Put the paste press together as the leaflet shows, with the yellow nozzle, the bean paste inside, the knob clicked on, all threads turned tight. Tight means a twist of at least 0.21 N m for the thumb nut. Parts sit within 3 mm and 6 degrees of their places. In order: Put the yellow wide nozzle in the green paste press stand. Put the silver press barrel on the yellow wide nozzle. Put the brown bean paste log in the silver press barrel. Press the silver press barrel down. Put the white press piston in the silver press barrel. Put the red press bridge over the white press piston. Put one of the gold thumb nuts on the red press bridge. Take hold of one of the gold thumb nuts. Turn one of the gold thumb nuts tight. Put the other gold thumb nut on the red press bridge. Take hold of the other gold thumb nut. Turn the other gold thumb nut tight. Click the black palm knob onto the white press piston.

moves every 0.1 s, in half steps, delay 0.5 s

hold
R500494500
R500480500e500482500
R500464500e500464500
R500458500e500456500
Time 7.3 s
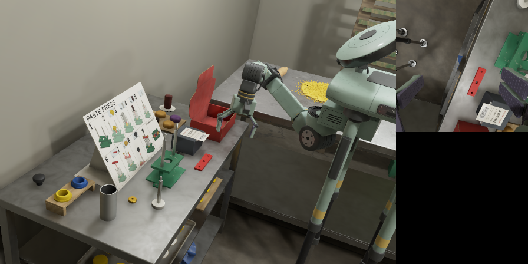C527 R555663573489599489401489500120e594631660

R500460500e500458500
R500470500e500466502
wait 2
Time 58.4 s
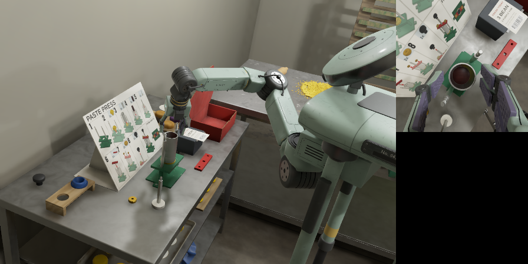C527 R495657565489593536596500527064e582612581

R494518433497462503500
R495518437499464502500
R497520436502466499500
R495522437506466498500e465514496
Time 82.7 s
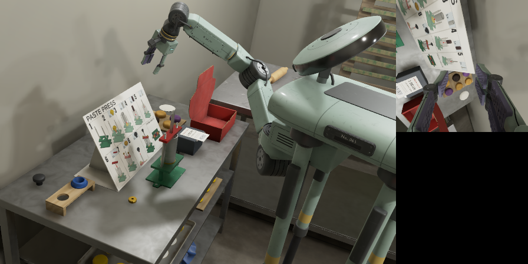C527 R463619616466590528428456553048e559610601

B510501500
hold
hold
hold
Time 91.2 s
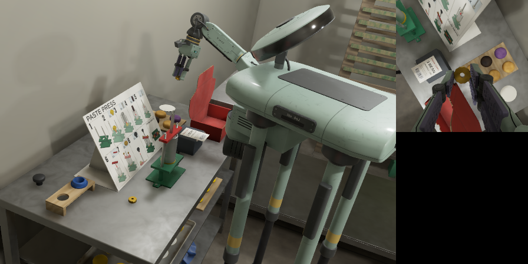C527 R497640655477596482438500579028e577623620

B456534501
B452538501
B450540500
B451539500
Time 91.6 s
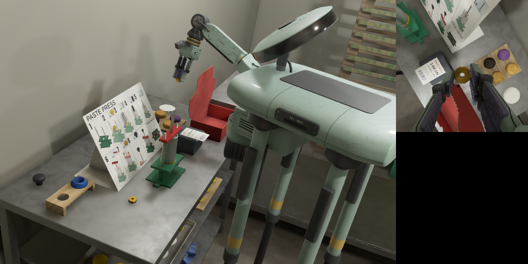C527 R498640646477596482438500579028e579623609

B453537500
B456535501
B460532501
B467526500
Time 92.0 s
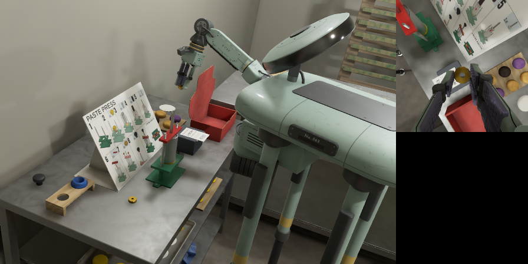C527 R502640621477596482438500578028e583623584

B476519500
B484512500
B493506500
hold
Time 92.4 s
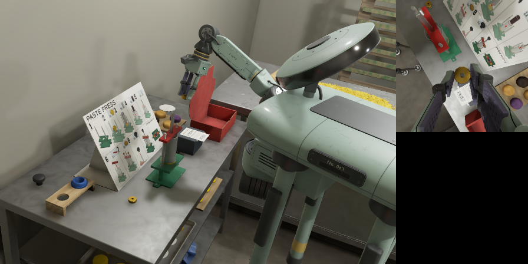C527 R507640596477596482438500578028e587623559

hold
hold
hold
hold
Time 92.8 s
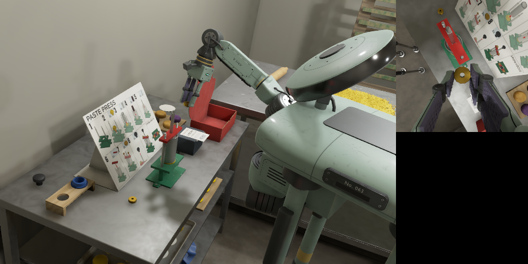C527 R509640584477596482438500578028e589623550

hold
R496510499
R491520499
R491526499
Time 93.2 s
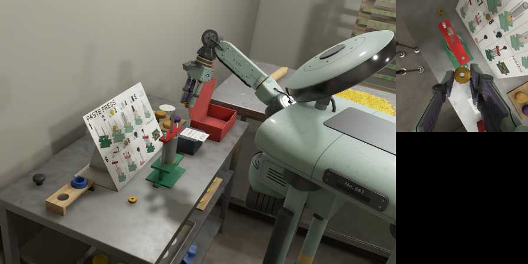C527 R509640584477596482438500578028e589623550

R494526500
hold
R500504500
hold
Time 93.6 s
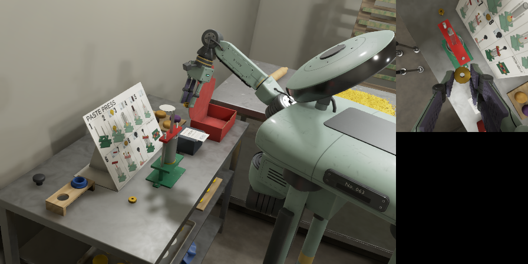C527 R508641584477596482438500578028e589624550

hold
R500500500
hold
R495504497
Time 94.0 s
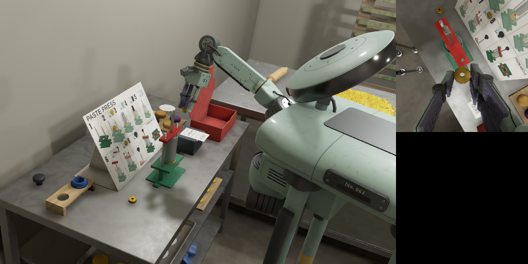C527 R507646584477596482438500578028e589626551

R486512490
R480524483
R474532479
R478534482
R489532491
R497524499
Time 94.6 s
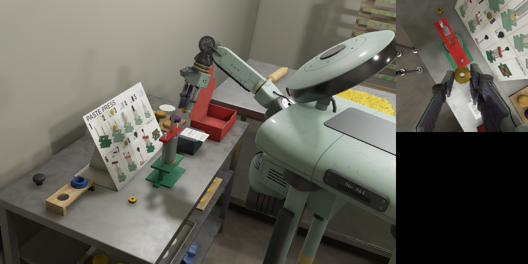C527 R505647583477596482438500578028e589627551

R502516499
R502510499
R500508500
hold
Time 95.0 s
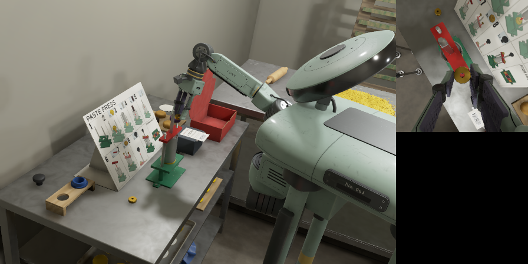C527 R501654580477596482438500578028e589630552

hold
hold
R500510500
R500518500
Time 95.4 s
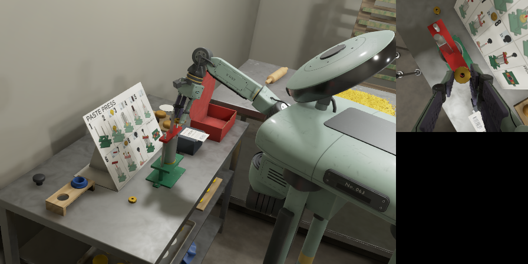C527 R501657579477596482438500578028e590632552

R500516500
R502508499500500500520
R502502499
hold
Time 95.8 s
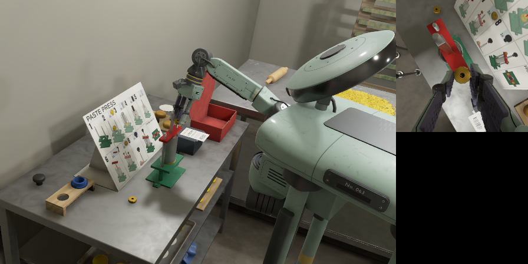C527 R501658579477596482438500578028e590632552

hold
hold
hold
hold
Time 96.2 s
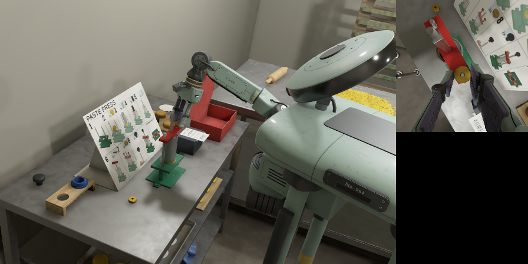C527 R501660580477596482438500578035e591634553

R498502501505500494500
R497504499509500489500
R497504497512500484500
R497502499514500483500
R497502497515500483500
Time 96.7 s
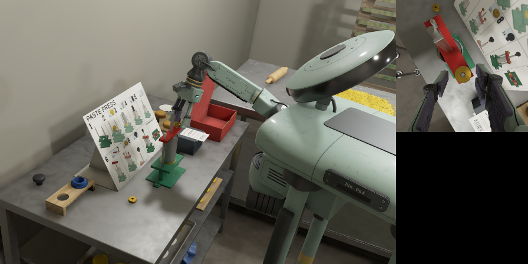C527 R501660579477596482438500578048e591634553

R497504497515500483500
R497504497512500484500
R497502499510500486500
R498500501506500492500
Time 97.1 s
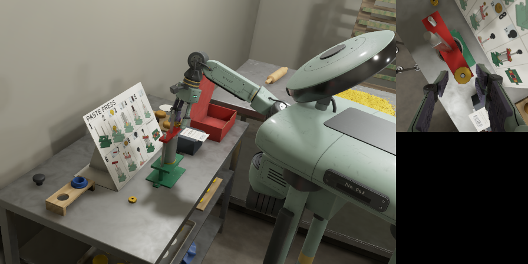C527 R501661579486598488438500578048e588629552

hold
hold
R500500500500500500476
hold
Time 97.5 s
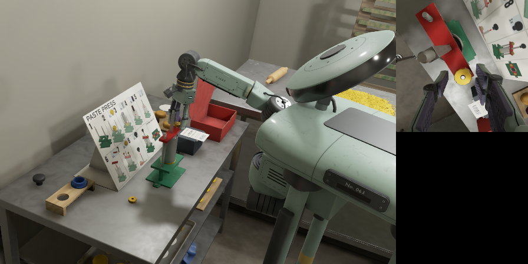C527 R500661579498600498438500578048e584624551

hold
hold
hold
hold
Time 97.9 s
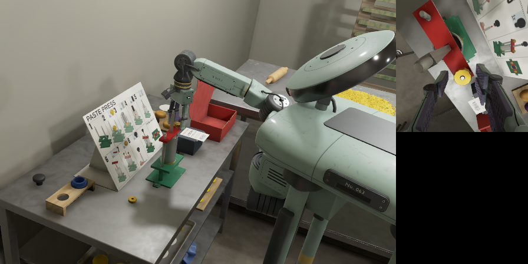C527 R500661579500600500438500578048e583624551

hold
hold
R500500500500500500495
hold
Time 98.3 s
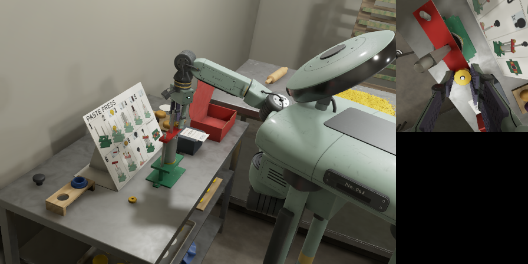C527 R500661579500600500438500578028e583624551

hold
hold
hold
hold
R499500498500506500500
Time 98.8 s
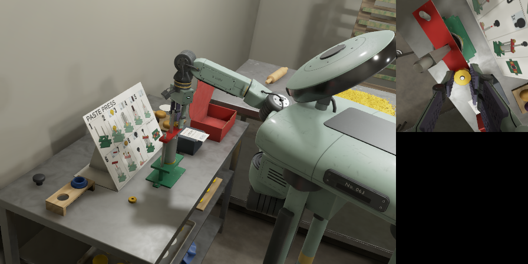C527 R500661579500600500438500578027e583624551

R499500498500542500500
R499500498500578500500
R500502500500598500500
R500502500500600500500
R500502500500600500500
R500502500500600500500
R500502500500600500500e501492496
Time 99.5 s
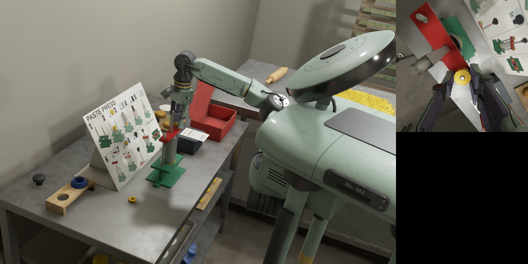C527 R500661579500600500455500590027e583622551

R501502502500600500500e500498500
R501502502500600500500e499496498
R501502502500602500500e501504502
R503502501500600500500
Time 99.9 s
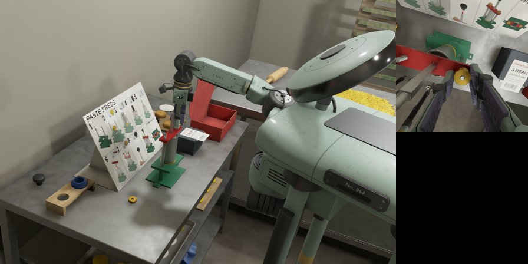C527 R500661578500600500528500596027e584617548

R503502501500600500500e500500500
R503502501500602500500e499504503
R503502501497602499500
R504502501498600501500e501502502
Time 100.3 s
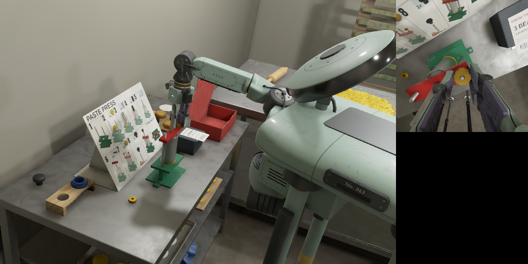C527 R500661578500600500586500551027e584617548

R504502501500600500500e503508503
R504502501499600498500
R504500501499600498500e501504502
R504500501499602498500
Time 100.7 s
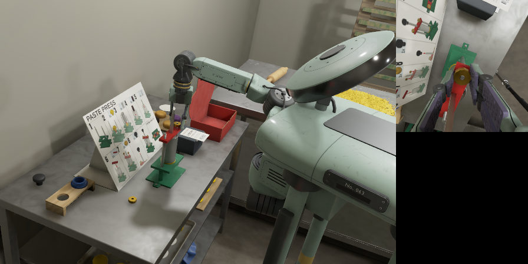C527 R500662578500600500598500479027e584616548

R506500500497594499500
R506500498499560498500
R506500498499522498500
hold
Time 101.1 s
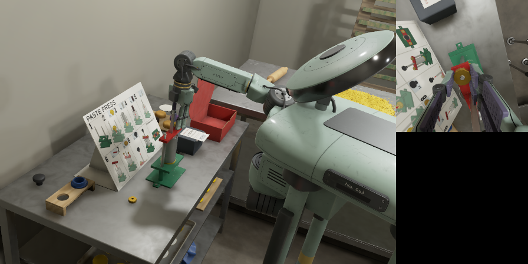C527 R500662579499600500558501419027e584616548

hold
R500500500500500500500
hold
hold
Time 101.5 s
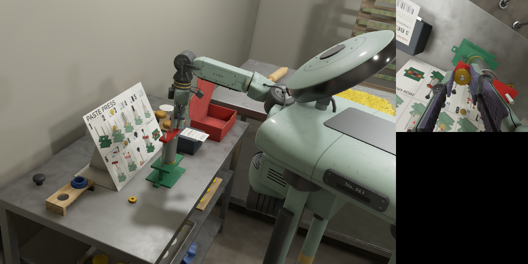C527 R500662579499600501507501400027e584614547

hold
R500500500500500500500
hold
hold
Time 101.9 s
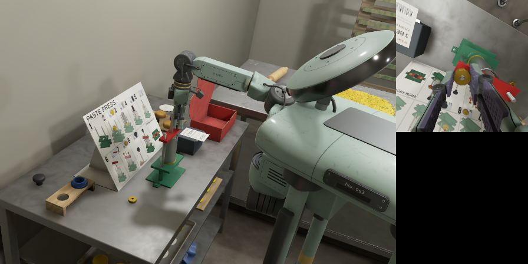C527 R500662579499600500507500400027e584614547

hold
R500500500500500500510
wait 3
R500500500499490498500
R502500499499452498500
R504500499500414500500
R504502501500398500500
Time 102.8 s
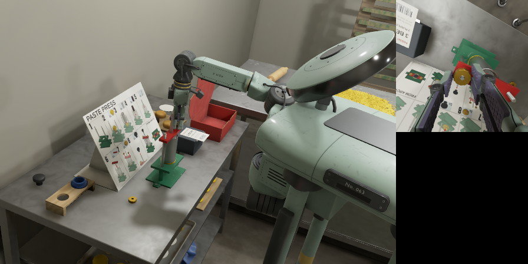C527 R500662579499600500507500400037e584614547

R503502501500396500500
R500500500500398500500
R500500500500394500500
R500500500500394500500
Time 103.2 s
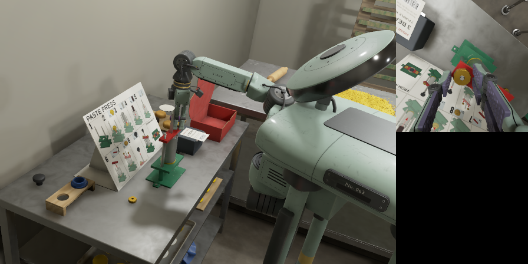C527 R500662579500600500539500408037e584616548

R498500501502396499500
R499500498502394499500
R499500498500396500500
R500502500500396500500e500500500
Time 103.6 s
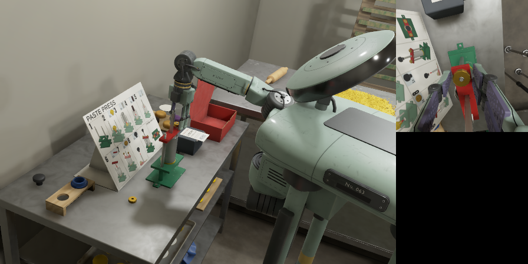C527 R500662579500600500592500462037e583622550

R500500500500396500500
R500498500500394500500
R500500500500396500500e500498500
R500502500500398500500
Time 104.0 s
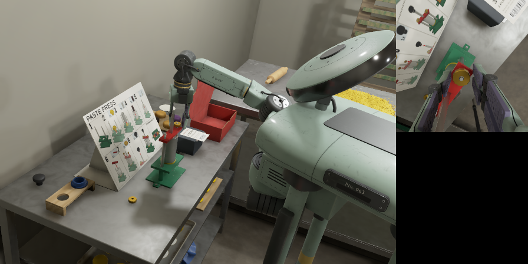C527 R500662579500600500593500538037e583626552

R500500500500396500500
R500500500500396500500e501496497
R500500500500396500500e505486494
R502500499500394500500
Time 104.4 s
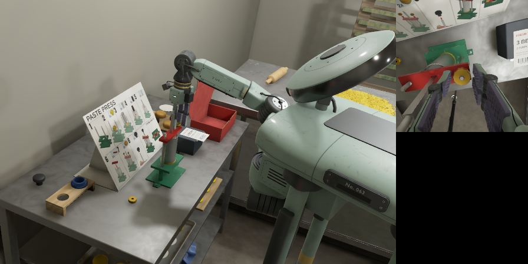C527 R500662579500600500540500592037e583626552

R500500500500394500500e500500500
R498502501500396500500e501490496
R500498500500394500500
R500498500500396500500e501508502
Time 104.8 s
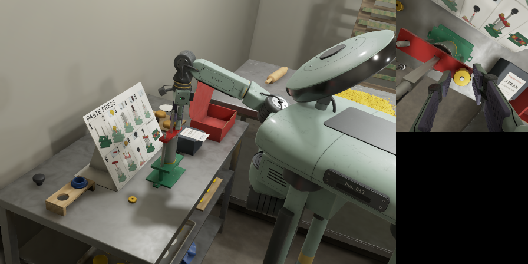C527 R500662579500600500465500594037e583625552

R500502500500396500500e502498499
R500500500500396500500
R500498500500394500500e499508503
R498500501500396500500e501494497
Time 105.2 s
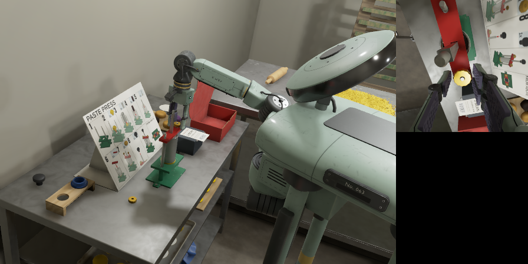C527 R500662579500600500409500541037e583625552

R500502500500406500500
R502500499500442500500e502498499
hold
hold
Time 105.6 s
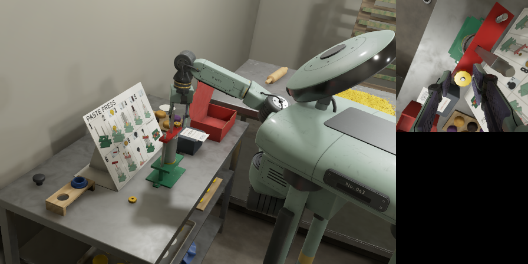C527 R500662579500600500406500465037e582627552

R500500500500500500487
hold
hold
hold
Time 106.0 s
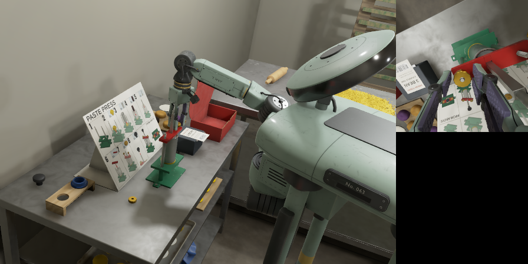C527 R500662579500600500430500428037e583626552

hold
hold
R501500502500510500494
R501500502500548500500
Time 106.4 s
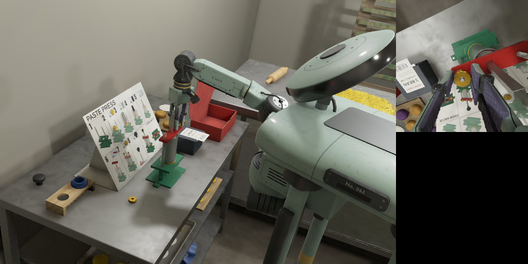C527 R500662579500600500431500428029e583626552

R500500500500586500500
R502500499500602500500
R502500499500604500500
R500500500500606500500
R500500500500606500500
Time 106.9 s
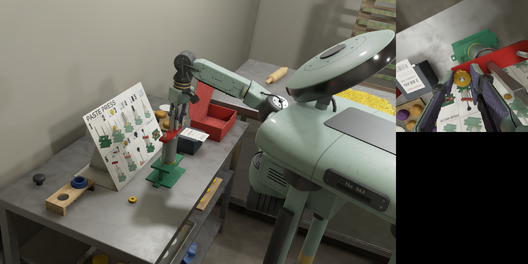C527 R500662579500600500426500433028e583625552

R500500500500604500500e502468485
R500500500500604500500e500484492
R501500502500604500500e499496498
R501500502500606500500e500500500
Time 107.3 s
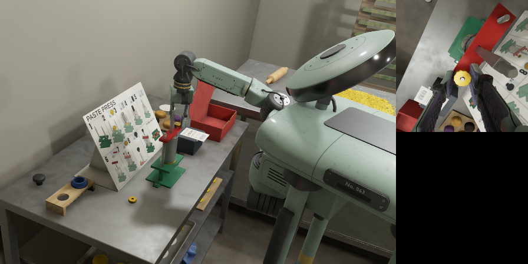C527 R500662579500600500400500501027e584620550

R501500502500606500500e499504503
R501500502500604500500
R501500502500602500500e500500500
R503500501500606500500e499504503
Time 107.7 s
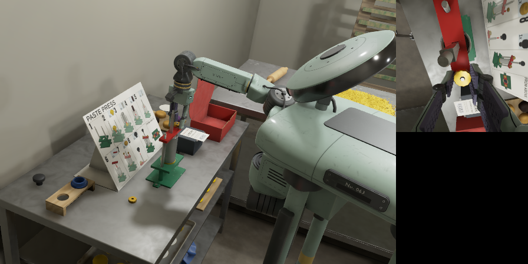C527 R500662579500600500430500571027e584617548

R503500501500604500500
R503500501498602501500e500498500
R503500501497606499500e499504503
R503500501499606498500e499508504
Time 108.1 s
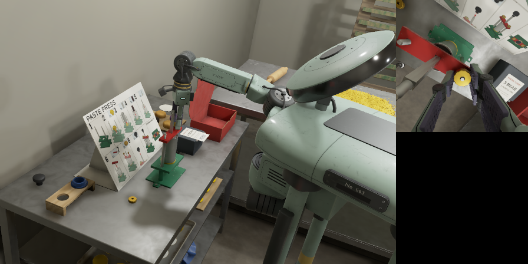C527 R500662579500600500500500600027e584616548

R503500501499606498500e500502500
R503500501500604500500
R504500501500606500500e503504501
R504500501499606498500
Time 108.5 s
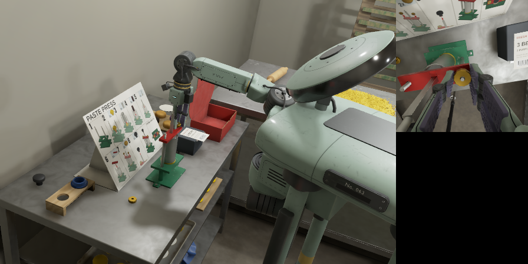C527 R500662579500600500569500572027e584616548

R504500501499604498500e499504503
R504500499499604498500e501504502
R504500499499602498500
R504500499500604500500e500500500
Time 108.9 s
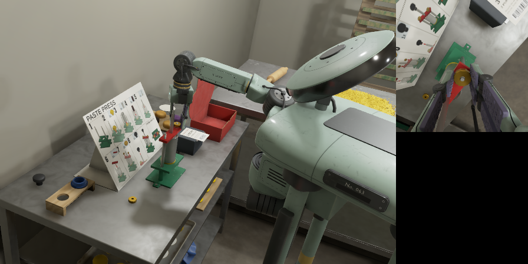C527 R500662579500600500600500502027e584617548

R504500499499606498500
R504500499497596499500e501490496
R504500499498558501500
hold
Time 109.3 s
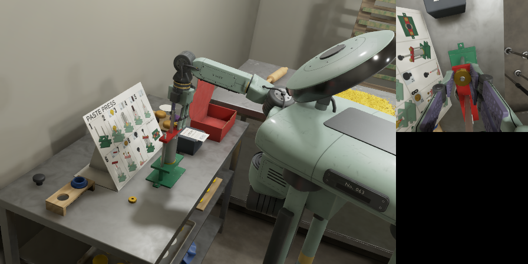C527 R500662579500600500573500432027e584616548

R502500499499502498500
R502500499499500498500
hold
R504500499500498500510
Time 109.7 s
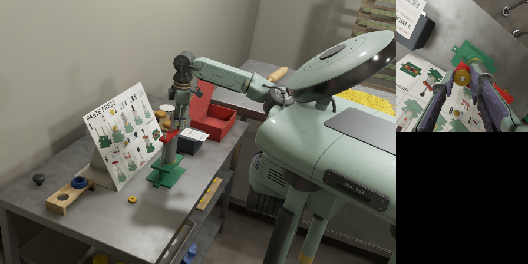C527 R500662579500600500510500401027e584615547

hold
R501500497499490498500
R499500498499452498500
R500500500500414500500
